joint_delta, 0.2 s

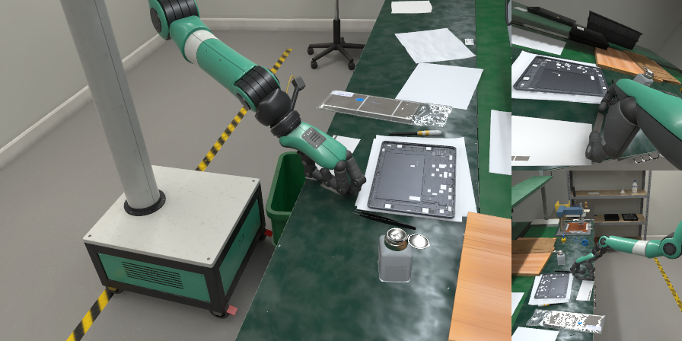R joints 38 23 62 23 -52 -18, 667 -338 4, 10 18 -98, 91 -42 1, 31, tips 23 22 136, 24 94 137, 8 54 93. Camera 848 -1135 633, -34 75 -57, 94 34 -11

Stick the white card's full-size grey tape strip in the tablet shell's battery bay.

R500500494501505497501t500500500i500500500m500500500
